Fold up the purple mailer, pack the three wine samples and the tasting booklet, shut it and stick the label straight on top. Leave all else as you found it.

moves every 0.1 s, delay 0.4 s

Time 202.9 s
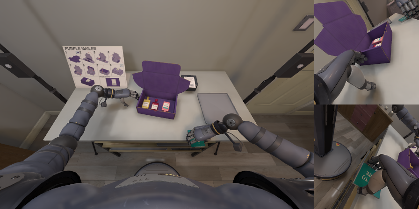C555 R556653292499600497401499488076t516500624i521592626m504591625r487589621l473589609e629588242 L456646358538592504413537469077t515499625i521407625m504407625r488406621l472405607e404611274 E500554

Rt499511498i500489498m500492499r500493500l500492500
Rt499511498i500490498m500491499r500493500l499492500
Rt500511498i500492499m500492499r500493500l500492500
R500499500t500507499i500495500m500496500r500496500l500496500
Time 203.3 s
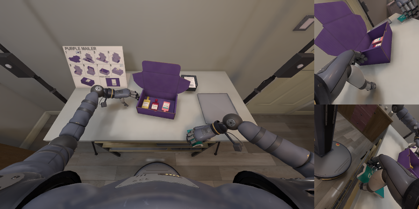C555 R556653292499600497401499488054t516516625i521584626m504586625r488587621l473588609e629588242 L456646358538592504413537469077t515499625i521407625m504407625r488406621l472405607e404611274 E500554

R500495500t500499500i500501500m500502500r500501500l500501500
R500490501t500494501i500504500m500505500r500504500l500505500
R500486506i500504500m500502500l500504500
R500485512t500493501i500503501m500500501r500499500l500501500
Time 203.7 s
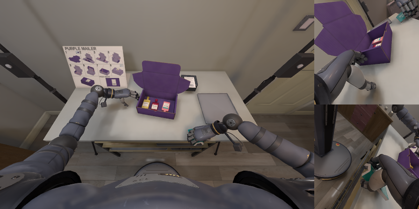C555 R556653292499600497401499488034t515525623i521573624m504575624r488580621l472578609e629588242 L456646358538592504413537469077t515499624i521407625m504407625r488406621l472405607e404611274 E500554

R500483520t500494501i500502501m500500501r500497500
R500482525
R500482528t500497500i500501500
R500483526t500498500
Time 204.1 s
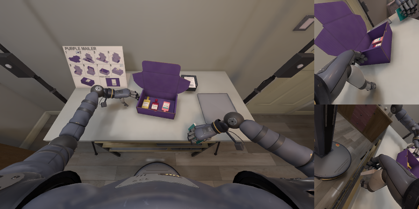C555 R556649293499600497401499488038t515523623i521575624m504578624r488582621l473581609e630586243 L456646358538592504413537469077t515499624i521407625m504407625r488406621l472405607e404611274 E500554

R500489516
hold
hold
hold
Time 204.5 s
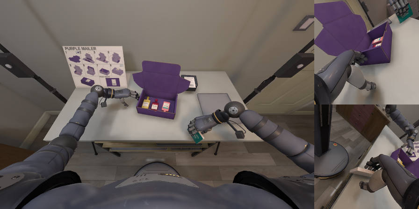C555 R556642303499600497401499488045t515517624i521577625m504577625r488579621l473580609e628589249 L456646358538592504413537469077t515499624i521407625m504407625r488406621l472405607e404611274 E500554

hold
hold
hold
hold
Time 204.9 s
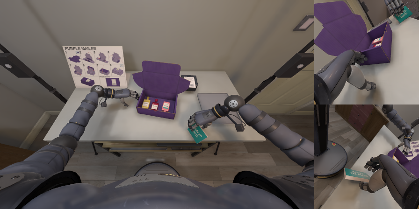C555 R556639307499600496401499488046t515516624i521577625m504577625r488579621l473580609e626590252 L456646358538592504413537469077t515499624i521407625m504407625r488406621l472405607e404611274 E500554

R499500496500494500500t500505500i500496500m500495500r500495500l500496500
R498501493500489500500
R496500492500487500500i500496500m500495500r500495500l500496500
R496500492499487500500t500504500i500496500m500495500r500495500l500496500
R496499493499488500500i500496500m500495500r500495500l500495500
R496500494500490500500t500503500i500496500m500495500r500495500
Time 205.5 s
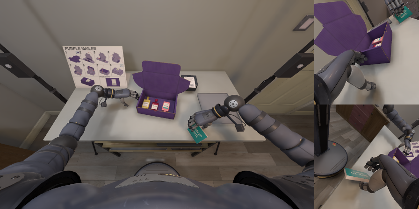C555 R556639307499600497401499484045t515517624i521577625m504577625r488578621l473579609e626590252 L456646358538592504413537469077t515499624i521407625m504407625r488406621l472405607e404611274 E500554

R496501495500493500500t500504500i500496500m500495500r500495500l500495500
R496503496500496500500i500496500m500495500r500495500l500495500
R497504497t500504500i500496500m500495500r500495500l500495500
R497505497t500504500i500496500m500495500r500495500l500495500
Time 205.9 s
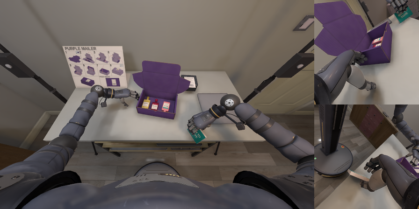C555 R555639303500600496406498466033t515522624i521571625m504570625r488571621l473573609e624592255 L456646358538592504413537469077t515499624i521407625m504407625r488406621l472405607e404611274 E500554

R497505497t500504500i500496500m500495500r500495500l500495500
R497504497t500504500i500496500m500495500r500495500l500495500
Rt500504500i500496500m500495500r500495500l500495500
Rt500504500i500496500m500495500r500495500l500495500
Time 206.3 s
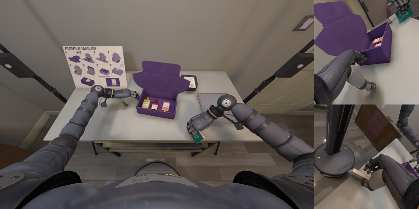C555 R553640302500600496409499460024t515526624i521566625m504563625r488565621l473567609e623594256 L456646358538592504413537469077t515499624i521407625m504407625r488406621l472405607e404611274 E500554

Rt499504500i500496500m500495500r500495500l500495500
Rt499505500i500495500m500495500r500495500l500495500
R500499501t499500500i500495500r500495500l500495500
R500493503t500502499i500499499m500499499l500495500
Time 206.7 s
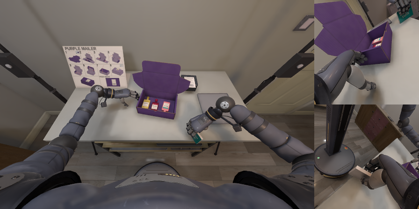C555 R552642301500600496409499460013t516531624i521561625m504557625r488558622l473561609e623594256 L456646358538592504413537469077t515499624i521407625m504407625r488406621l472405607e404611274 E500554

R498485507500502501500t500508498i500499499m500498499
R492474516500506502500t501513496i500498498m500498498
R485465525499510502500t501514496i500495498m500496498
R480463531499513503500t501511496
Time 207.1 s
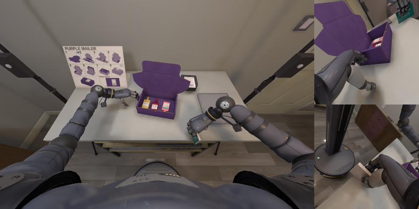C555 R552642301500600496408499460008t515533625i521557626m504553626r488552622l473555609e623594256 L456646358538592504413537469077t515499625i521407625m504407625r488406621l472405607e404611274 E500554

R477467534499515503500i500493498m501494498r500498500
R472475536499516503500t500511497r500498499
R468481538499516503500
R466486540499515504500
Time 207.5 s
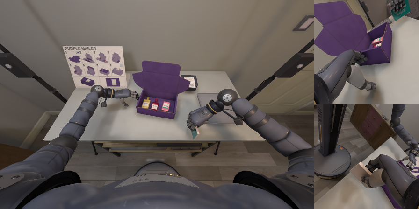C555 R549631307498600496406496467006t516535624i521558625m504554626r488551622l473552609e621594261 L456646358538592504413537469077t515499624i521407625m504407625r488406621l472405607e404611275 E500554

R464489540500515504500
R463492538500514504500
R462495535501511505500
R460498532502508507500
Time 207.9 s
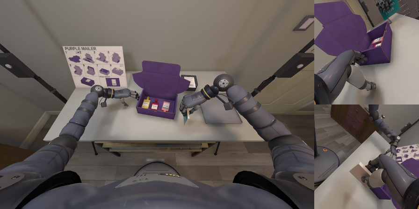C555 R537620323492600495401492490006t516534624i521557625m505553626r488550621l473552609e612597274 L456646358538593504412537469077t515499625i521407625m504407625r488406621l472405607e404611274 E500554

R459501529502505509500
R460505526502503510500
R463510523503501510500
R473519517504500511500
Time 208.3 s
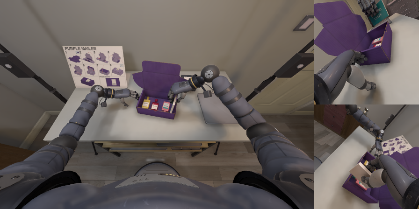C555 R521616339485599496402485509006t516534624i521557625m505553626r488550621l473552609e600599286 L456646358538593504412537469077t515499624i521407625m504407625r488406621l472405607e404611274 E500554

R485528511503500512500
R496536506503501512500
R501538504503501512500
R502526502
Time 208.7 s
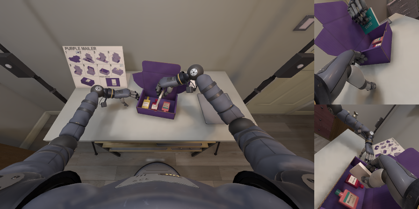C555 R503618351472596499405472514006t516534624i521557625m505553626r488550621l473552609e586603292 L456646358538592504413537469077t515499624i521407625m504407625r488406621l472405607e404611274 E500554

R500509500500500503500
hold
R500500500
hold
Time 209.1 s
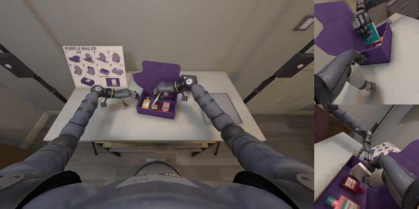C555 R499631354455589503412455513006t516534624i521557625m505553626r488550621l473552609e580611286 L456646358538592504413537469077t515499624i521407625m504407625r488406621l472405607e404611274 E500554

R501500500
R502504499501500502500
R503508499501500505500t500509498i499496499m500496498
R504510499501500506500t500503499i500499499m500499499r500499500
R504508499501500506500t500499500i500501500m500501500r500501500l500501500
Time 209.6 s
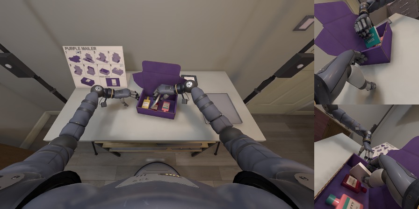C555 R498633355453588503413453513006t516534624i521557625m505553626r488550621l473552609e580612285 L456646358538592504413537469077t515499624i521407625m504407625r488406621l472405607e404611274 E500554

R503505498501500504500t500498500i500502500m500502500r500503500l500503500
R501502496500500503500t500497500i500503500m500504500r500504500l500504500
R502500497500500502500t500496500i500504500m500504500r500505500l500505500
R503501497500500502500t500490499i500512500m500515499r500517501l500518500
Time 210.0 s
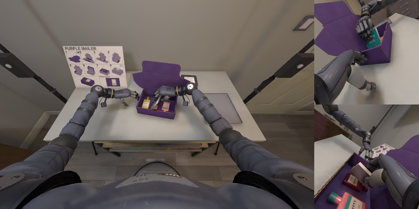C555 R499636354448585504416448512006t516534625i521558625m504553626r488550621l473552609e579614283 L456646358538592504413537469077t515499625i521407625m504407625r488406621l472405607e404611274 E500554

R504502497t499483499i500519500m500520499r500519500l499523500
R504503498500501500500m500516499r500522500l499518501
R505503499500501499500i500510500m500512500r500514500l500513499
R505504499500501498500t500496500r500509500
